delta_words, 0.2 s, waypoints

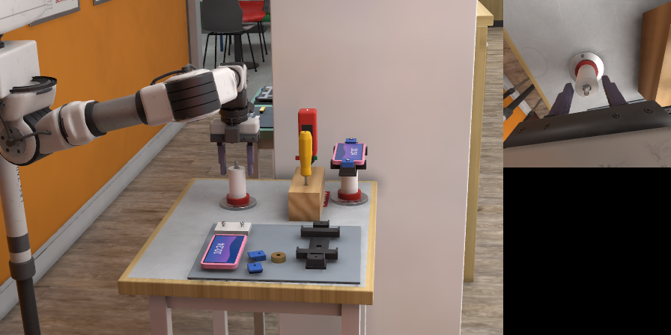R -55 576 1798, 1 100 0, 99 -1 -16, 54. Base. Camera 665, -1 30 95, 100 3 0

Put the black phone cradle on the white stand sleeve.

R right 1 up 36 near 2 B500500500
